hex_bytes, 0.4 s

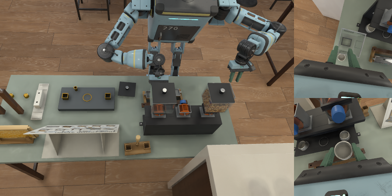R 153 1065 648, 3 68 -73, -100 0 -4, 55. L 591 968 717, 4 95 -30, -100 1 -10, 31. Base. Camera 1210, 7 86 51, 100 -8 0

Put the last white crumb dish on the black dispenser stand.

7EE7498717797FF87E90383D7C6875800800800B84800800800
